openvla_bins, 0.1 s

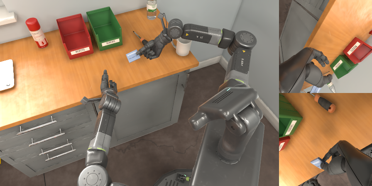R -3 -199 1109, -90 42 7, 16 20 97, 0, tips 15 39 125, 16 57 126, 6 44 65, -10 43 57, -22 41 52. L -163 -85 1047, -8 -91 41, 15 -42 -89, 30, tips 15 -24 124, 24 -69 125, 6 -69 126, -10 -40 66, -22 -39 60. Camera 902, -3 -59 -81

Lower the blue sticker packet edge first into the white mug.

138 121 129 134 135 118 0 128 128 128 128 128 128 128 128 128 128 128 128 128 128 128 128 128 128 128 128 128 79 128 128 128 128 128 128 128 128 128 128 128 128 128 128 128
